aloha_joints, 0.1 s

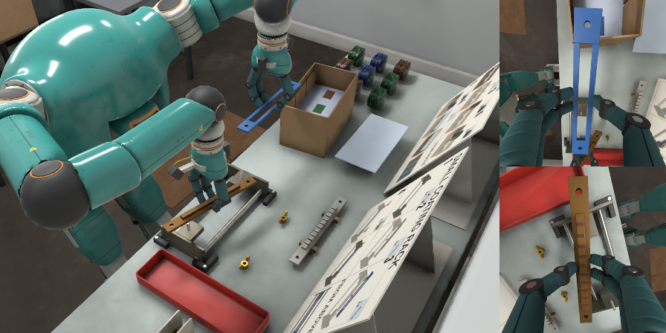R joints 119 54 -79 120 102 -86 -71, 395 -62 107, 0 -2 -100, -95 31 -1, 16, tips 0 -16 145, 12 16 147, -12 17 146. L joints 123 81 -71 128 -65 94 74, 375 191 192, 0 0 -100, 100 -2 0, 24, tips 0 21 145, 12 -20 147, -12 -20 146. Torso joints 403. Base. Camera 867 -608 858, -42 61 -68, 83 56 -1
[2.138, 1.420, -1.236, 2.228, -1.131, 1.636, 1.300, 0.19, 0.000, 0.021, 0.145, 0.012, -0.020, 0.147, -0.012, -0.020, 0.146, 2.085, 0.946, -1.371, 2.088, 1.775, -1.496, -1.234, 0.12, 0.000, -0.016, 0.145, 0.012, 0.016, 0.147, -0.012, 0.017, 0.146, 0.403, 0.000, 0.000, 0.000]

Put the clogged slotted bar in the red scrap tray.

[2.132, 1.418, -1.240, 2.228, -1.136, 1.632, 1.298, 0.07, 0.000, -0.002, 0.136, 0.012, 0.000, 0.139, -0.012, -0.002, 0.139, 2.057, 1.057, -1.386, 2.077, 1.772, -1.495, -1.012, 0.01, 0.000, 0.011, 0.131, 0.012, -0.007, 0.137, -0.012, -0.006, 0.137, 0.405, 0.000, 0.000, 0.000]
